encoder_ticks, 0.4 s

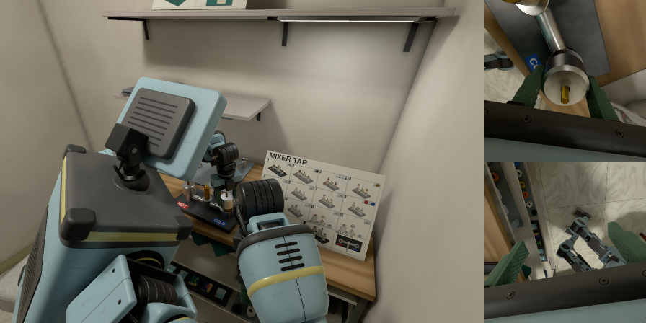R joints 156 72 -82 135 -52 110 -59, 299 -301 218, 0 0 -100, -77 -63 0, 110. L joints 130 26 -86 110 -80 95 -14, 442 72 97, 0 0 -100, 99 -15 0, 55. Torso joints 335. Base. Camera 99 -544 687, 48 72 -51, 83 -55 1
3823,2868,1119,3580,1457,3298,1378,110,3532,2349,1069,3303,1136,3127,1885,55,335,0,0,2048

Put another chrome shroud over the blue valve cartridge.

3823,2867,1119,3580,1457,3298,1378,110,3515,2352,1058,3313,1115,3113,1888,49,335,0,0,2048
